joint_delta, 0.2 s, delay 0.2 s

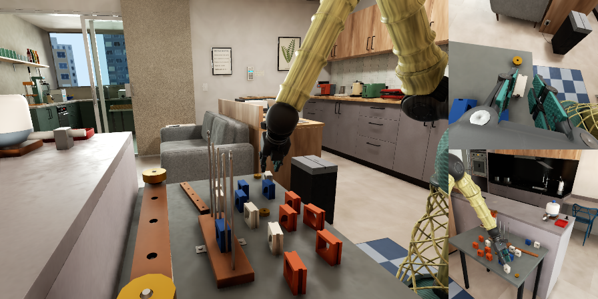R joints 142 4 -14 117 -45 -51 -34, 556 -489 90, -36 -56 -75, -84 54 0, 32. Torso joints 497. Base. Camera 1145 106 350, -54 -80 -24, -82 57 -3

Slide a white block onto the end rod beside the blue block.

R494500500499499504503500 B500500500
